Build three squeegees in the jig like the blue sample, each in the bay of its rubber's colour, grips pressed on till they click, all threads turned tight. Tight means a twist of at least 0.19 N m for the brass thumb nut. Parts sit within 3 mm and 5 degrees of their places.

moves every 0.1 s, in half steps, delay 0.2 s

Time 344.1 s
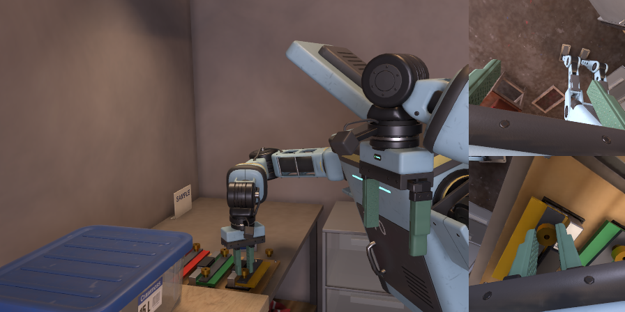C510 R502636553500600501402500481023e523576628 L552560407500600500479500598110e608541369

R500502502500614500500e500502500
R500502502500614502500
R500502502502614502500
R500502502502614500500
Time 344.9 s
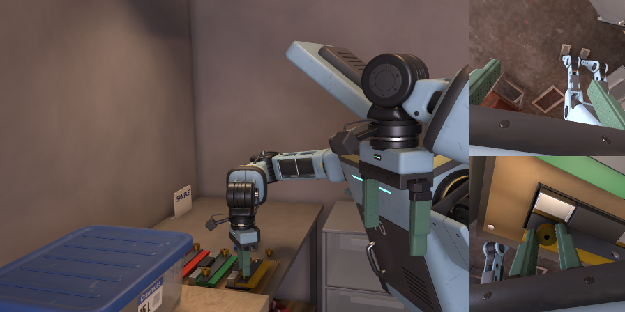C510 R502636553500600500492500600023e523579628 L552560407500600500479500598110e608541369

R500502502502614500500
R500502502502614500500e500504498
R500502502502614500500
R500502502502606500500
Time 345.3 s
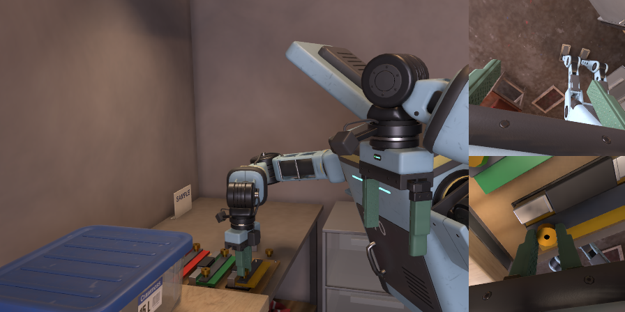C510 R502636553500600500570500572023e523580628 L552560407500600500479500598110e608541369

R500502502502568500500
hold
hold
hold
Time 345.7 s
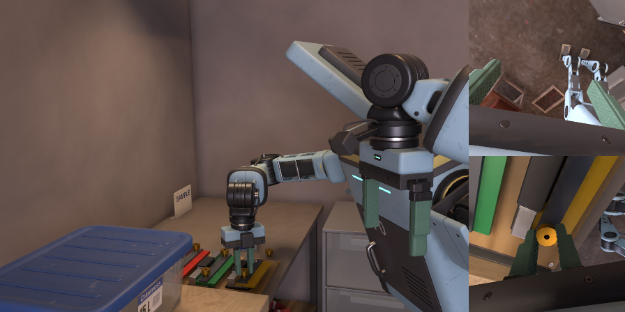C510 R502636553500600500596500528023e524581628 L552560407500600500479500598110e608541369

R500502502502500500510
hold
hold
hold
R500498500500476500500
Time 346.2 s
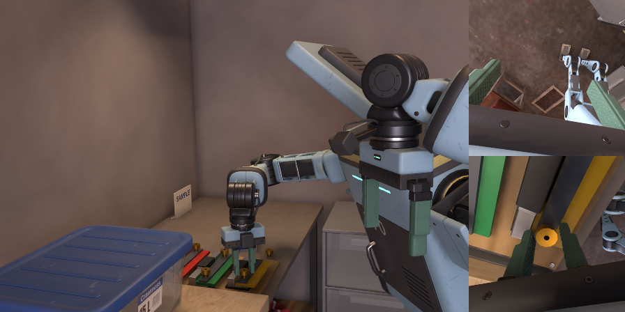C510 R502636553500600500596500528033e524581628 L552560407500600500479500598110e608541369

R500498500500434500500
R500498500500404500500e498488500
R500498500500394498500
R500498500500394498500
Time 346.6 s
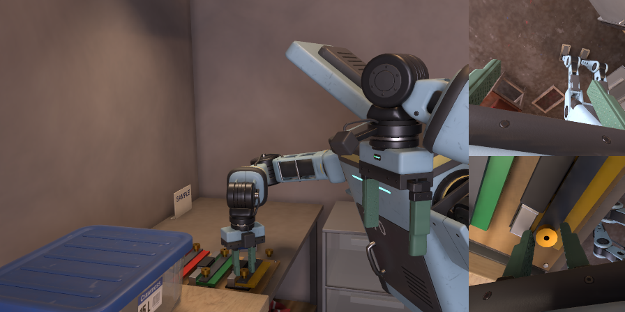C510 R502636553500600501583500556033e523580628 L552560407500600500479500598110e608541369

R500502498498394498500
R500500498498396500500
R500500500500396500500e498492502
R500500502500394500500
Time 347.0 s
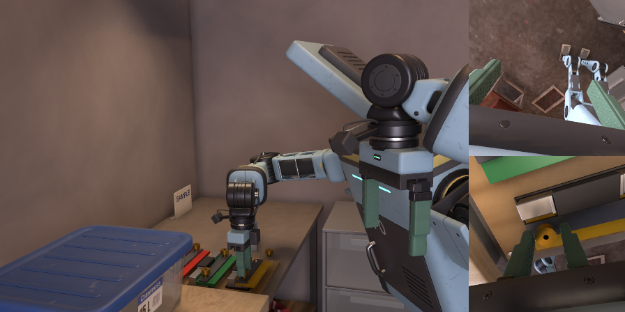C510 R502636553501600500518500598033e523580628 L552560407500600500479500598110e608541369

R500500500500394500500
R500500500500394500500e498490500
R500500500500394498500
R500500500500394498500
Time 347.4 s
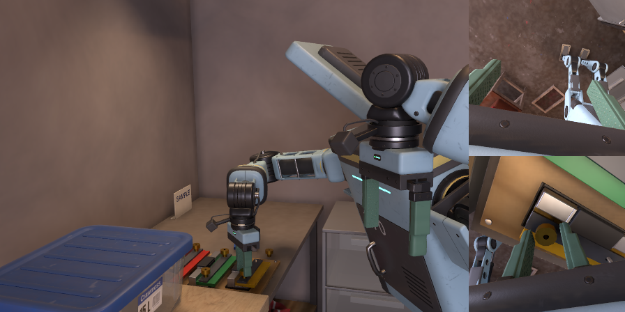C510 R502636553500600501444499583033e523578628 L552560407500600500479500598110e608541369

R500500500500394500500
R500500500500394500500
R500500500500394498500e498488500
R500500500500418498500
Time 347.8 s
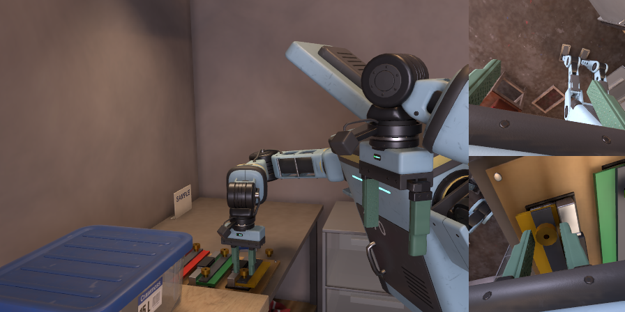C510 R502636553499600501402499518033e523577628 L552560407500600500479500598110e608541369

R498500500500460500500
R500502500500490500484
hold
hold
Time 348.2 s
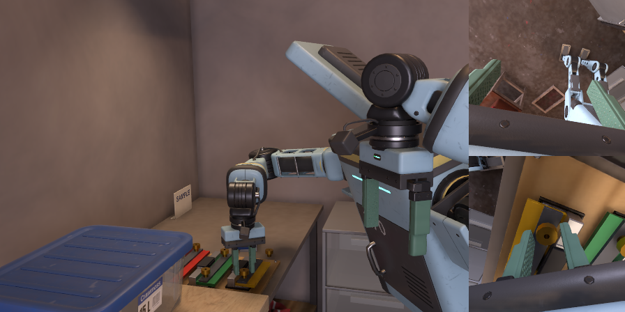C510 R502636553499600501404500472032e522576628 L552560407500600500479500598110e608541369

hold
R500500500498524500500
R500500500500568500500
R500500500500602500500
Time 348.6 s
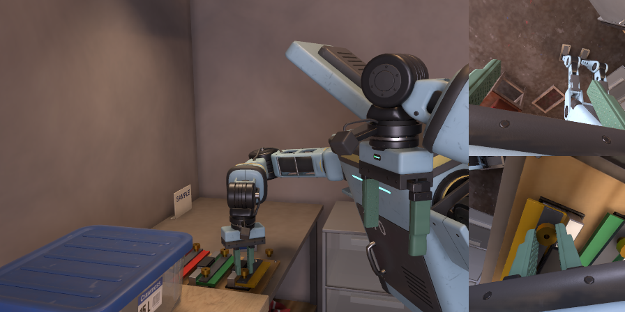C510 R502636553500600501404500473023e523576628 L552560407500600500479500598110e608541369

R500500500500612502500
R500502500500612502500e500502500
R498502500500612502500
R498502500502614502500
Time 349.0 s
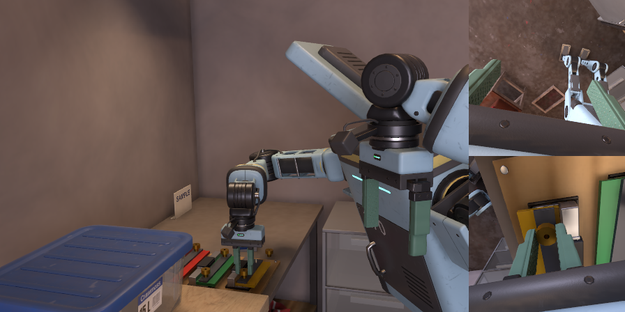C510 R503636553500600501410500544023e523577628 L552560407500600500479500598110e608541369

R498502500502612502500
R498502502502612502500
R498502502502612502500e502502500
R498502502502612502500
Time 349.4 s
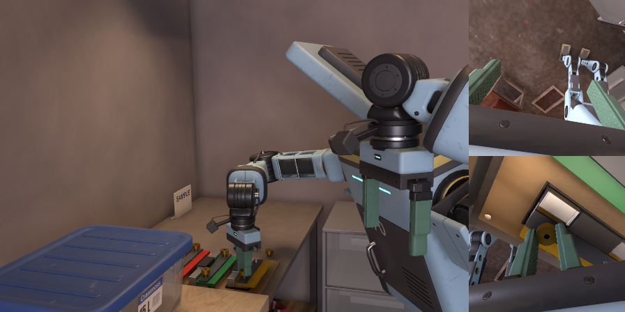C510 R503636553501600500472500596023e523579628 L552560407500600500479500598110e608541369

R498502502502614502500
R498502502502614500500
R498502502502612500500e500504500
R498502502502588500500
